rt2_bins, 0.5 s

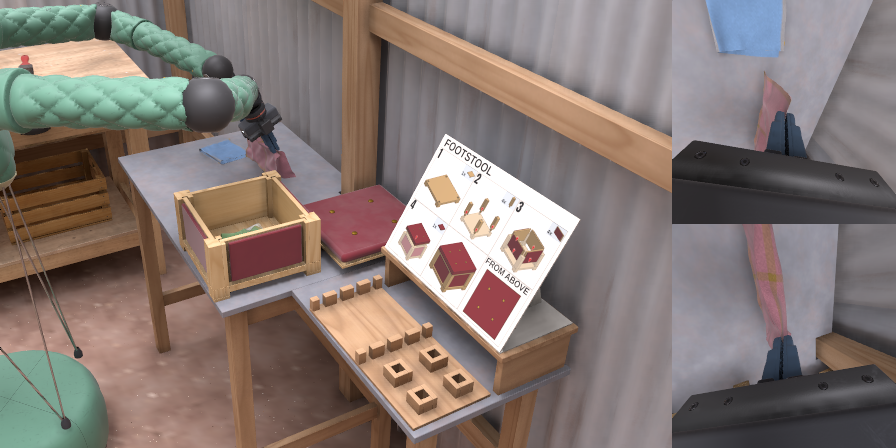R 851 -158 141, 40 0 -91, 91 10 40, 2. L 851 17 140, 41 0 -91, 91 2 41, 2. Base. Camera 43 -1941 1103, 42 74 -53, 87 -49 1

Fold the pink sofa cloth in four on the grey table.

0 123 127 119 127 134 130 254 122 128 119 128 123 128 254 128 128 128
